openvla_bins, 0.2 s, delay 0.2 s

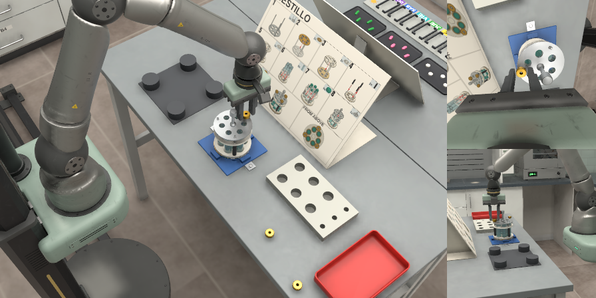R 59 -96 1346, 0 59 81, -87 40 -29, 26. Base. Camera 2004, 0 -59 -81

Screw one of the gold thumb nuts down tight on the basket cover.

128 128 128 128 77 60 60 128 128 128
